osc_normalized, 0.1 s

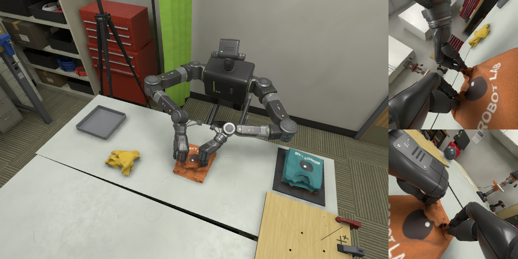R 675 -40 64, 21 -1 -98, 81 56 17, 0, tips 15 41 126, 20 52 126, 4 52 126, -13 47 122, -28 49 109. L 650 57 53, 54 -1 -84, -68 59 -44, 0, tips 16 -38 126, 23 -50 126, 4 -46 125, -13 -47 122, -28 -49 109. Base. Camera 1294 264 1026, -63 -25 -73, -39 92 2

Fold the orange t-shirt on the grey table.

[0.011, -0.004, -0.001, 0.003, 0.026, -0.007, 1.00, 0.000, 0.000, 0.000, 0.000, 0.000, 0.000, 0.000, 0.000, 0.000, 0.000, 0.000, 0.000, 0.000, 0.000, 0.000, 0.019, 0.004, 0.013, 0.001, 0.063, 0.007, 1.00, 0.000, 0.000, 0.000, 0.000, 0.000, 0.000, 0.000, 0.000, 0.000, 0.000, 0.000, 0.000, 0.000, 0.000, 0.000, 0.000, 0.000, 0.000]
